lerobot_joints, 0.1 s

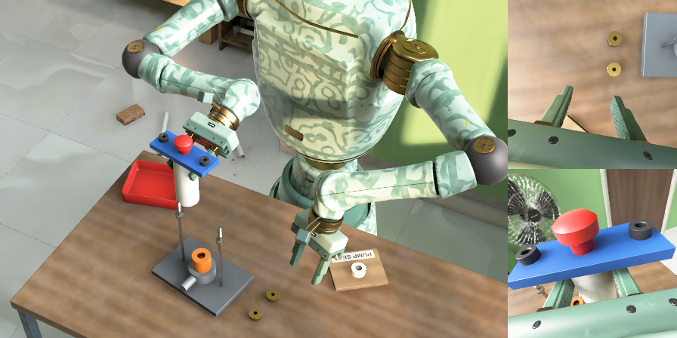R joints 82 15 -88 119 45 -124 -49, 532 5 253, 95 7 -31, 7 -100 -1, 48. L joints 107 65 -117 121 -131 71 35, 466 293 99, 29 -5 -95, -14 -99 0, 55. Torso joints 303. Base. Camera 1299 878 1394, -53 -47 -70, -67 74 1
{"right_j1.pos": 81.8, "right_j2.pos": 15.3, "right_j3.pos": -87.5, "right_j4.pos": 119.2, "right_j5.pos": 45.4, "right_j6.pos": -124.4, "right_j7.pos": -49.4, "right_grip.pos": 44, "left_j1.pos": 107.2, "left_j2.pos": 65.0, "left_j3.pos": -117.1, "left_j4.pos": 121.2, "left_j5.pos": -131.4, "left_j6.pos": 71.2, "left_j7.pos": 34.7, "left_grip.pos": 50, "t1.pos": 302.8, "forward.pos": 0.0, "left.pos": 0.0, "turn_left.pos": 0.0}

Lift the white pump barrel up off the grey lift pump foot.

{"right_j1.pos": 83.6, "right_j2.pos": 18.8, "right_j3.pos": -85.6, "right_j4.pos": 121.9, "right_j5.pos": 47.5, "right_j6.pos": -123.5, "right_j7.pos": -51.1, "right_grip.pos": 36, "left_j1.pos": 107.2, "left_j2.pos": 65.1, "left_j3.pos": -117.1, "left_j4.pos": 121.2, "left_j5.pos": -131.5, "left_j6.pos": 71.2, "left_j7.pos": 34.7, "left_grip.pos": 50, "t1.pos": 302.9, "forward.pos": 0.0, "left.pos": -0.1, "turn_left.pos": 0.0}
